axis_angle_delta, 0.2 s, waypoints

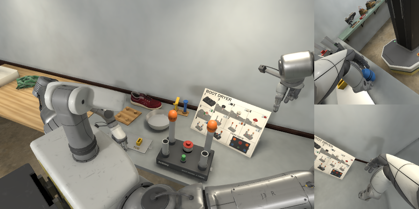R 721 -290 519, 0 0 -100, 100 -8 0, 69, tips 12 8 134, 26 93 135, 7 94 135, -11 43 71. L 371 366 38, 0 0 -100, 2 100 0, 41, tips 14 -23 133, 25 -80 135, 7 -81 135, -11 -43 71. Base. Camera -64 -377 993, 58 55 -60, 69 -73 -1

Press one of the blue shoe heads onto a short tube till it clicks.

right position: 0.0 0.0 0.0; rotation: -0.24 0.42 0.87 0.3; gripper: 6.9; thumb: 0.0 0.0 0.0; index: 0.0 0.0 0.0; middle: 0.0 0.0 0.0; ring: 0.0 0.0 0.0
left position: 0.0 0.0 -0.2; rotation: 0.17 -0.43 0.89 0.3; gripper: 4.0; thumb: 0.0 -0.4 0.0; index: -0.1 0.5 -0.1; middle: 0.0 0.5 -0.1; ring: 0.0 -0.1 0.0
base: 0.0 0.0 0.0
